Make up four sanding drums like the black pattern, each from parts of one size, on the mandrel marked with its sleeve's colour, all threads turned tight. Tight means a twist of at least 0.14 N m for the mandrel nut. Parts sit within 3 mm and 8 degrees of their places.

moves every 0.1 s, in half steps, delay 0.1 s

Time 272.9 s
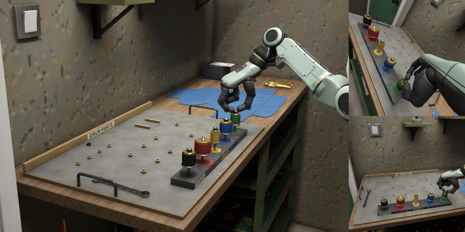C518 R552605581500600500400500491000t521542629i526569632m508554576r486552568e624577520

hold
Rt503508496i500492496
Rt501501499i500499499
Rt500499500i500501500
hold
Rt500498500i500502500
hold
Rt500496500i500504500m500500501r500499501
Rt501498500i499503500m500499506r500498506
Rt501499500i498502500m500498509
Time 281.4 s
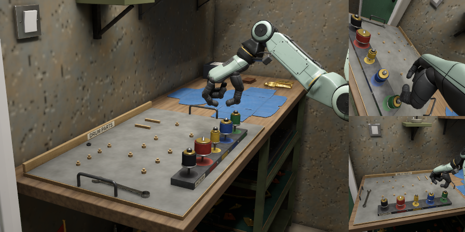C518 R538599577500600508400500494010t522535629i524577631m508553590r486548579e621577522

R403516475515474506500
R403516475515476506500
R401516473515476506500
R401516473514474507500
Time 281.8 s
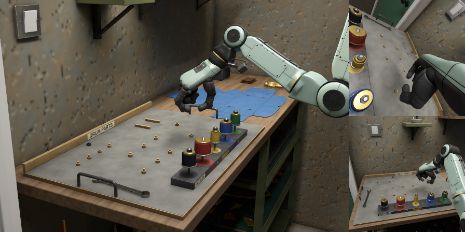C518 R515602572496598519403501475010t522535629i524577631m508553590r486548579e611575527

R403516475513474510500
R401516476513476510500
R401518476513476510500
R403518475513474510500
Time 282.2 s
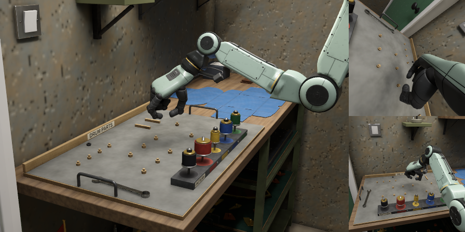C518 R493606566487595528410501457010t522535629i524577631m508553590r486548579e599573531

R404518476513474510500
R404516476512476511500
R404516476512474511500
R403518478512474514500
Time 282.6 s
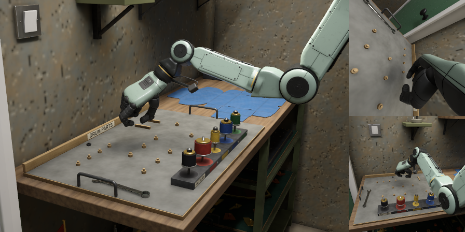C518 R470609561476591534420501440010t522535629i524577631m508553590r486548579e585568533

R404518479512476514500
R414518481510478512500
R426518484506480510500
R450516490504486507500
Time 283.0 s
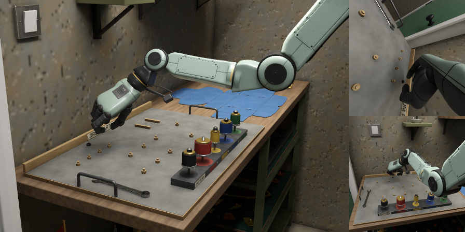C518 R449613556462585536432501426010t522535629i524577631m508553590r486548579e570559535

R473514496502492506500
R490510498
R497504500
R498502501
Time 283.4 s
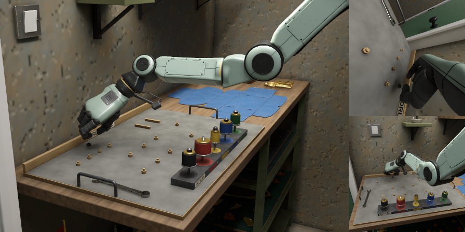C518 R441616554456583535438500422010t522535629i524577631m508553590r486548579e563554536

hold
hold
hold
hold
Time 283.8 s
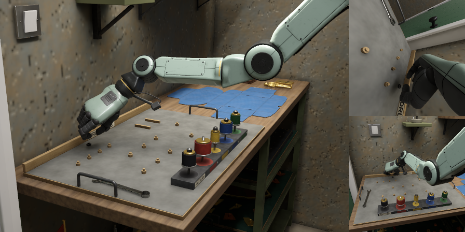C518 R440616554456583535438500422010t522535629i524577631m508553590r486548579e563553537

R491510508
R480520514
R477528517
R480534514
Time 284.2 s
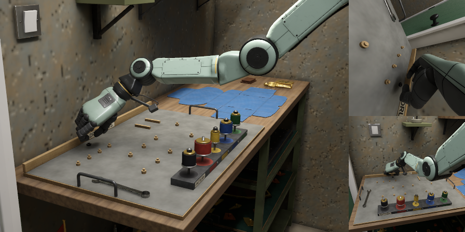C518 R438619556456583535438500422010t522535629i524577631m508553590r486548579e559550538

R489530509
R498518504501500502500
R503508500
hold
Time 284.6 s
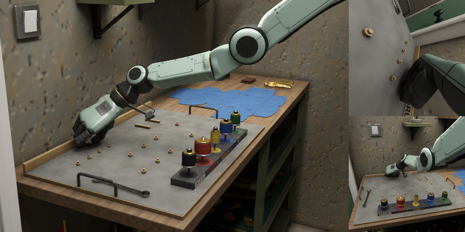C518 R436625558456582535438500422010t522535629i524577631m508553590r486548579e553544541

hold
Rt500502500i500498500
Rt500505500i500495500
Ri500495500
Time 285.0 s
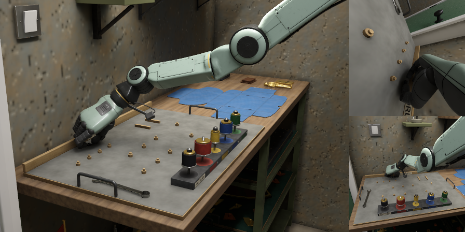C518 R436625558456582535438500422009t522536629i524576631m508553590r486548579e553544541

Ri500495500
Ri501494500
hold
Rt500502500i501494500
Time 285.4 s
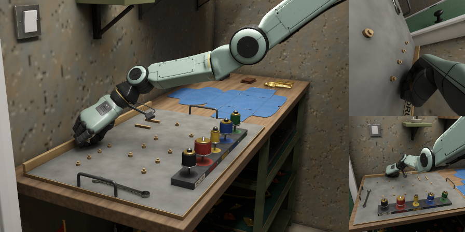C518 R436625558456582535438500422002t522540629i524570631m508553590r486548579e553544540

Rt500504500i501494500
Ri500494500
Rt500501498i500498498
Rt501503497i501496496m500500497r500500498
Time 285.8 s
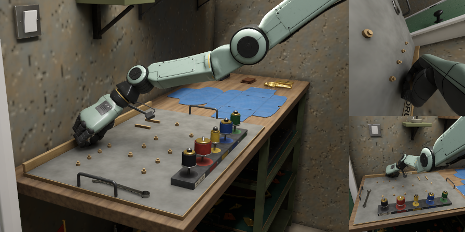C518 R436625558456582535438500422000t522541630i524567633m508553590r486548579e553544540

Rm500499496r500500496
Rt501505499i501495498
Rm500500496r500500497
Rm500500496r500500497
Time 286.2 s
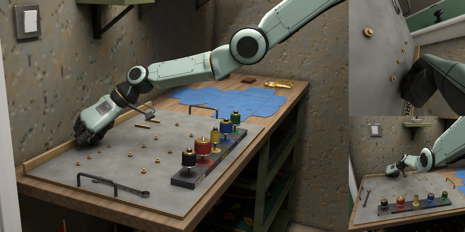C518 R436625558456582535438500422000t522541629i525568631m508552586r486549575e553544541

hold
Rt501504498m500500496r500501497
R501504502
R511502504m500500497r500501497
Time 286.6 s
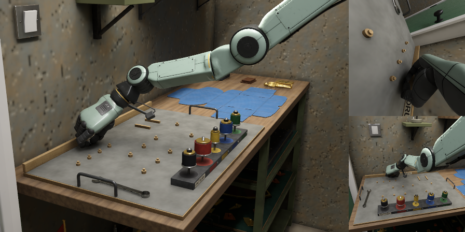C518 R436625558456582535438500422000t522541629i525568632m508552581r486549572e553544540

R525502508m500501498r500501498
R539502512
R547502515
R550500516
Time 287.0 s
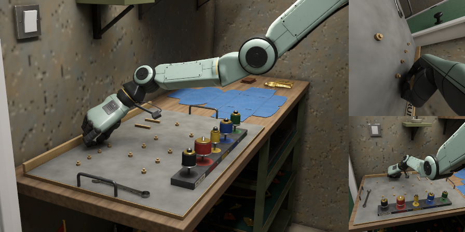C518 R442625560456582535438500422000t522541629i525568632m508553578r486550570e560550540

R546500514
R535502510
R522502508t501503499i501496498
R511502504t500501499i500499499
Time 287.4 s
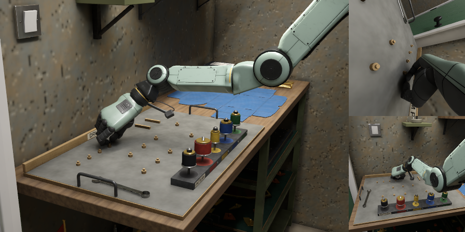C518 R451625563455582535438500422000t522541629i525567632m508553578r486550570e570558539

Rt500499500i500501500
hold
Rt500498500i500501500
Ri500502500
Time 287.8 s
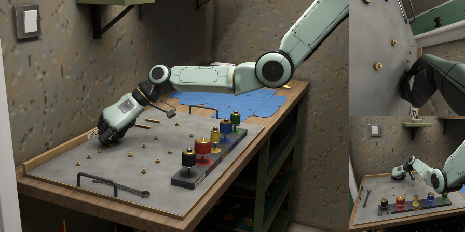C518 R451625563456582535438500422001t522541629i525568631m508553578r486550570e571559539

Rt500496500i499504500
Rt500495500i499509500m500499503r500499503
Rt500497500i498509500m500499507r500499506
Rt500501500i499507500m500499508r500499507
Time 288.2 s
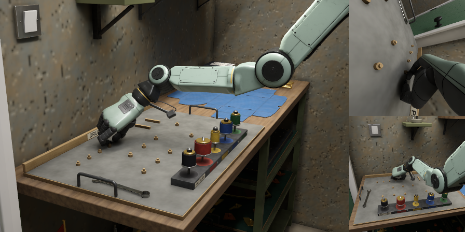C518 R452625563456582535438500422008t522536629i524574631m508553580r486550571e571559539

Rt500502500i500501500m500500507r500499506
Ri500498500
Rm500500503r500500502
hold
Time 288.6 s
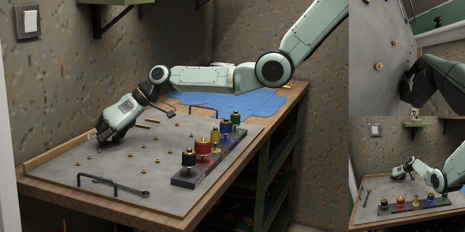C518 R451625563456582535438500422007t522538629i523577631m508552588r486548578e571559539

Ri500499500r500500501
R500496500t500498500i500501500
R500488500497506497500
R500480500495514494500
R497478500492520491500
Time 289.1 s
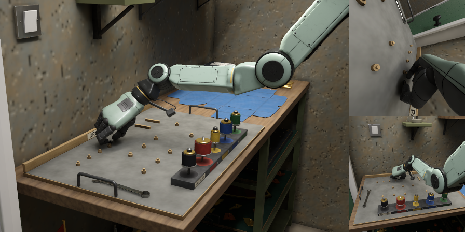C518 R452623563458584535435500424009t522536629i523577631m508552589r486548579e571559539

R497482500491526489500
R496486501488528489500
R497490500488526489500
R497490500488526492500
